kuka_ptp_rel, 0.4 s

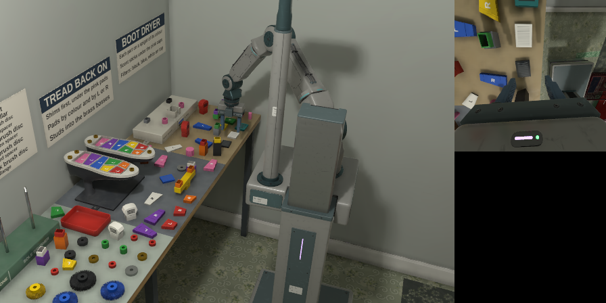R joints -45 51 9 93 -12 38 59, 404 438 92, -1 0 -100, 3 -100 0, 61. Torso joints 587. Base. Camera -1485 -117 1174, 82 25 -52, 30 -95 3

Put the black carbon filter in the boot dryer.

PTP_REL {A1 -1.61, A2 5.09, A3 -0.66, A4 -4.16, A5 -0.17, A6 -0.98, A7 0.83}
